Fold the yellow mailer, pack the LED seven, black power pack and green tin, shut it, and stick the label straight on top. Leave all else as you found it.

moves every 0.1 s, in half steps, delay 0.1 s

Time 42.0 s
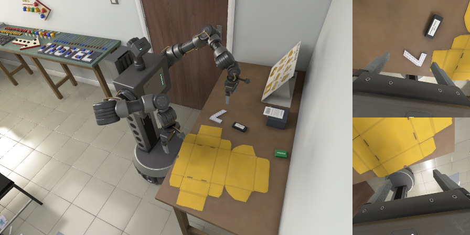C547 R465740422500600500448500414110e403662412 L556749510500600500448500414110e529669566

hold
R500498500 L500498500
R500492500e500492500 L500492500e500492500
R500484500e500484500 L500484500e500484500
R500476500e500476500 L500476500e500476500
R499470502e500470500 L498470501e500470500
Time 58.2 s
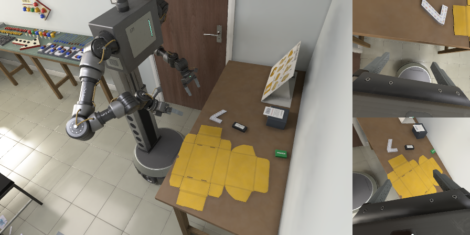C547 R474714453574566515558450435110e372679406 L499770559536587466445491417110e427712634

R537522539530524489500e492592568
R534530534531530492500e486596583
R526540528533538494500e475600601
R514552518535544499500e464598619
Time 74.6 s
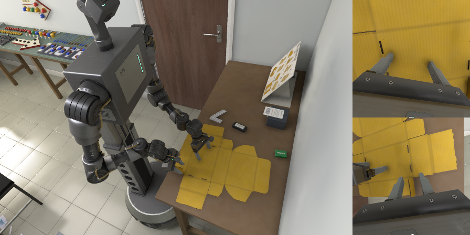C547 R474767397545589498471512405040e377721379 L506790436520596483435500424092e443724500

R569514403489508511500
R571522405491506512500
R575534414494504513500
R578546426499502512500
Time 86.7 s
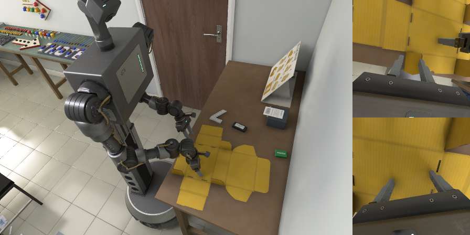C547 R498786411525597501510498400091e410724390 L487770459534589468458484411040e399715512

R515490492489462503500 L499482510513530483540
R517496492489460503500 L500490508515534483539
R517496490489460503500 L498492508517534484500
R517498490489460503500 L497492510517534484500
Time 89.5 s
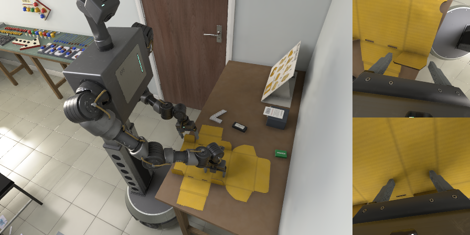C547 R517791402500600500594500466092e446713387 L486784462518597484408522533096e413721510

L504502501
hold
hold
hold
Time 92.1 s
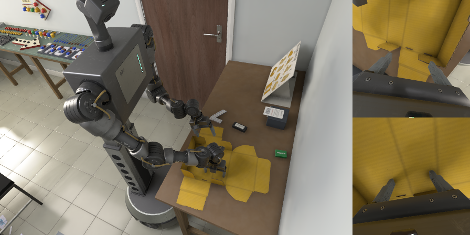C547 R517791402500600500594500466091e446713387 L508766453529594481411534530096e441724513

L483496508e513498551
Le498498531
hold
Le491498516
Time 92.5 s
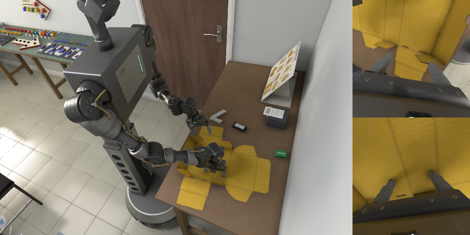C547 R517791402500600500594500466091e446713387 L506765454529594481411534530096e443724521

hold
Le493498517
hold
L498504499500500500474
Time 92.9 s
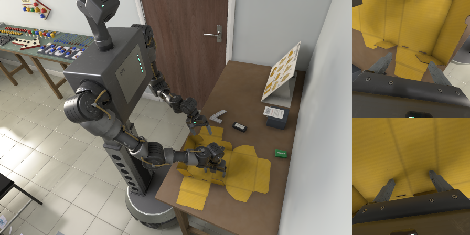C547 R517791402500600500594500466091e446713387 L506765454529594481411534530096e443724524

L468508496501500502500
L434516493503498505500e530488558
L411522493504498507500e547484564
L405526493504500507500e548484546
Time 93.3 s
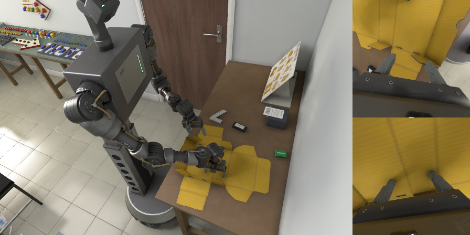C547 R517791402500600500594500466091e446713387 L495767453527595483410532530070e449722533

L407542477505500514500
L416558459506500518500
L445568444507500520500
L480564443507500519500
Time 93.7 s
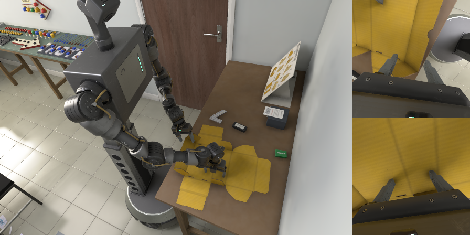C547 R517791402500600500594500466091e446713387 L480775448520597486408523531070e450721532

L518538447505500514500
L540510451
L554482461500500500500
L559470464497500495500
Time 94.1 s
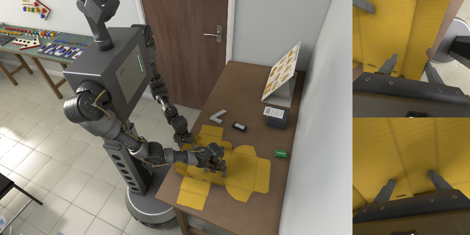C547 R517791402500600500594500466091e446713387 L482781438512599489406515532071e443724516

L559480474498500499500
L551496480501500504500
L536526489505498514500
L524552494507498519500
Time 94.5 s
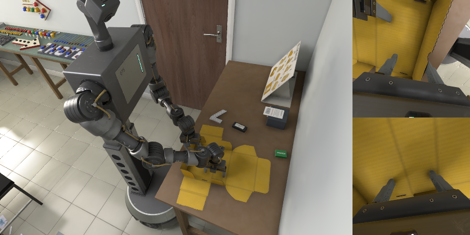C547 R517791402500600500594500466091e446713387 L492779434509599489406512532071e445724505

L513568497507500520500
L505564497506500516500
L502556499
L502548501
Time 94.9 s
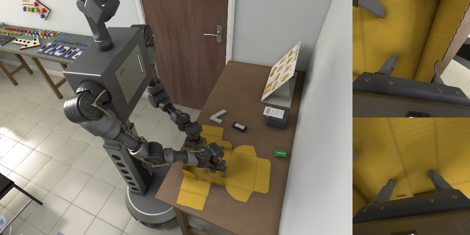C547 R517791402500600500594500466091e446713387 L492790433498600493405500532070e445723496

L504532501
hold
hold
R497504495
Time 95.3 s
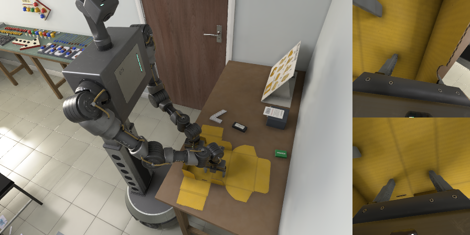C547 R517791402500600500594500466090e446712387 L492791433501600492405503531070e445723497

R506480485
R519472445
R526478410500498500500
R512498410500498500500
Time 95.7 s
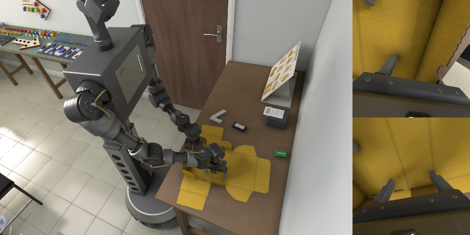C547 R518787396501600500594499466091e445713386 L492791433501600492405503531070e445723497

R493506440
R481490476
R478464496
R480452505
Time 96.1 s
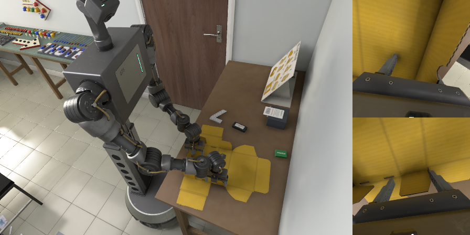C547 R516783386501600500594499467092e441715381 L492791433501600493405503531070e445723497

R477456508499500502492
R471464509498500499500
R466468510497500495485
R461478512498500493500
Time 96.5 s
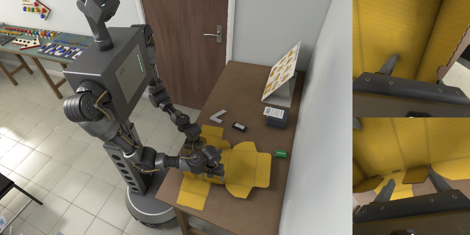C547 R511774387505600498594495467078e434718385 L492791433501600493405503531070e445723497

R459486514496500491491
R459494516496500491500
R459500516496500491489
R461504514
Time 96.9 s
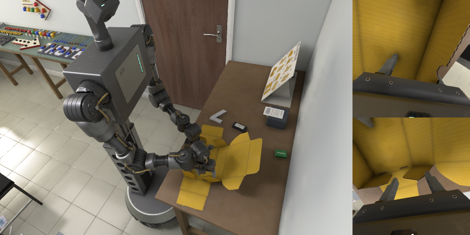C547 R504771390512599495594487467063e425721386 L492791433501600493405503531070e445723497

R461510514
R463514515504500509500
R463516515506500518493
R472518513508500523500
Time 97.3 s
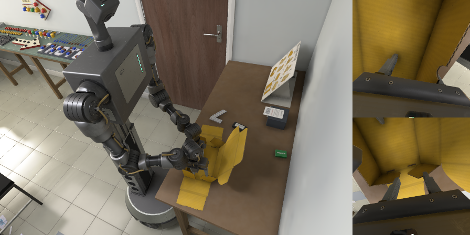C547 R496771393511599496594489467053e416723388 L492791433501600493405503531070e445723497

R483518510508500523493 L501526502502500507513
R491522510 L497524503
R497526512502498509496 L492520506
R499530510 L490520506
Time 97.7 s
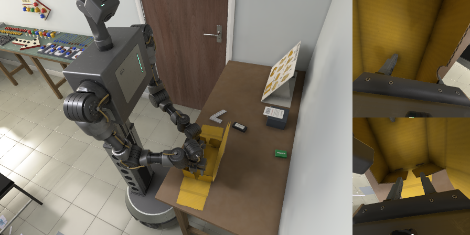C547 R493773395502600499594498467041e417723393 L492791433501600493405503531078e445723497

R499534510
R499534510 L499520504500502506500
R498532508
hold
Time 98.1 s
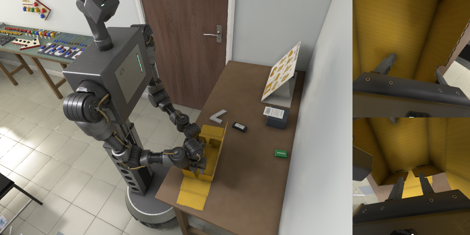C547 R493773396502600498595498468040e418722392 L491791434500600492405503531082e445723498

hold
L499474504500502500500
L501430504498502493500
L504390499491500479500
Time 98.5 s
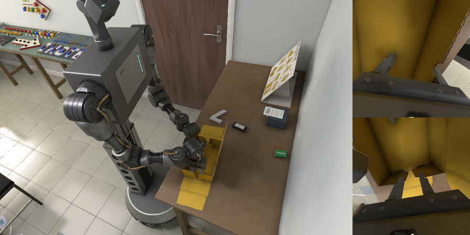C547 R493773396502600498595498468040e418723393 L491785434503600492405505532083e444724501

L504386499489498470462
L506398508488496468500
L517418521486490474500
L532452544486478484500
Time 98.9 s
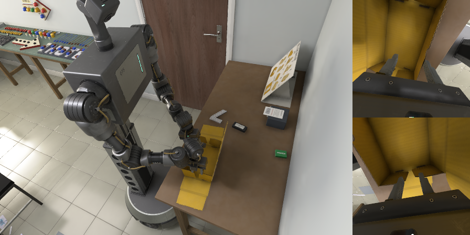C547 R493773396502600499595498468040e418723393 L492767435521597486407524529060e451724513

L545484564483468493500
L551502574484462500500
L554504577483460502500
L557504575484460500500
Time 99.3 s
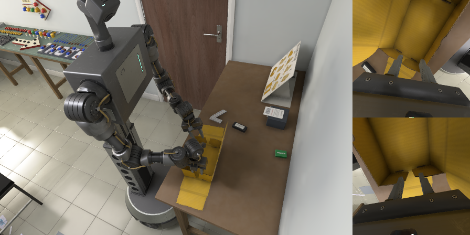C547 R493773396502600498595498468040e418723393 L501763450530593480405531502045e448723527

L558504576485460500500
L559504574485460500500
L558506576485460500460
L552512570485460500460e424500413
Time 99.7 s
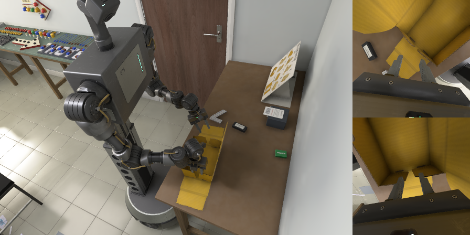C547 R493773396502600498595498468040e418723393 L512764464535591479408529474045e430723520

L545518564489460503460e452498415
L534526551490460508466e483498440
L530530541491458510500e505498466
L526534536491458510500e513500476
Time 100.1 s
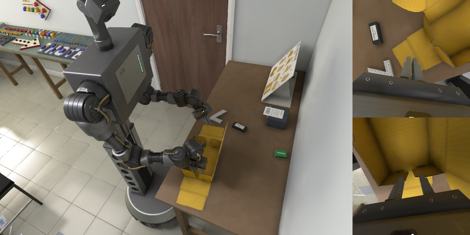C547 R493773396502600499595498468040e418723393 L518767474536591481416523451000e424723507

L524534533493460511500e515500475
L522536533493460512500e517500474
L522534533493460512500e523500477
L522536535493460512500e524502488
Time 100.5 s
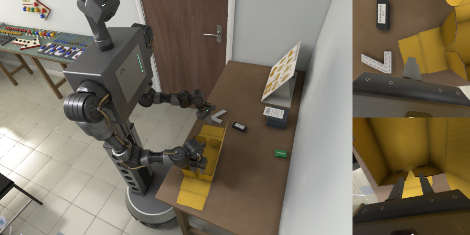C547 R493773396502600499595498468040e418722393 L522775482534593486433513426000e427723500

L522536535493460511500e525502492
L524536535493460511500e527502493
L522536535493460512500e530502496
L519546530493462512500e533502499
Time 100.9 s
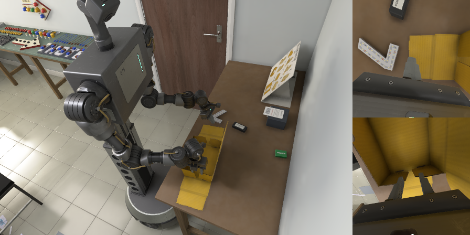C547 R493773396502600499595498468040e418722393 L525781489531594489452505412000e431723498

L516556525494468513500e534502497
L509552513499478510500e526502497
L505540503e517502498
L502522499501496502500
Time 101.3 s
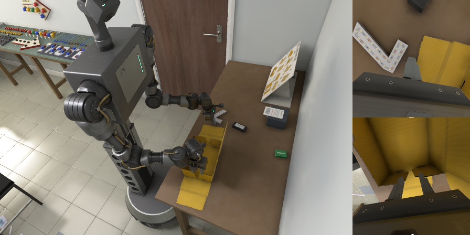C547 R493773396502600498595498468040e418723393 L527791493525596492470500405000e438723497

hold
hold
hold
Le499504527
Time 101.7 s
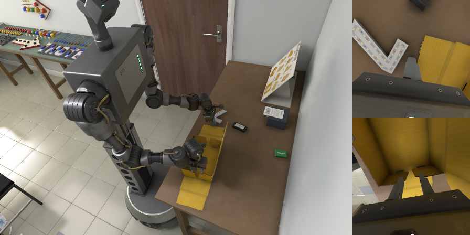C547 R493773396502600499595498468040e418723393 L527791493525596492471499404000e438723497

Le501506552
Le503506567
Le509504569
Le512502570
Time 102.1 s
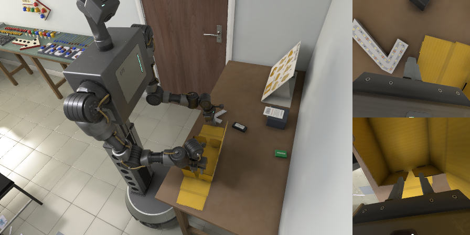C547 R493773396502600499595498468040e418723393 L527791493525596491471499404000e438724508

Le519500569
Le523496568
Le529494570
L503508497e533492569
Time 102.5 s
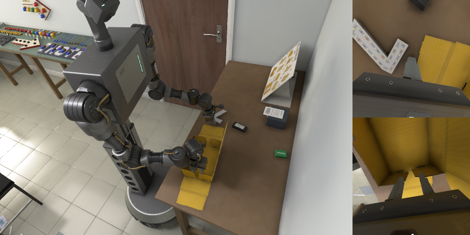C547 R493773396502600499595498468040e418723393 L527791493525596491471499404000e441724517

L501506488502502501500e528494549
L501504473e519496522
L499504471
L500502475
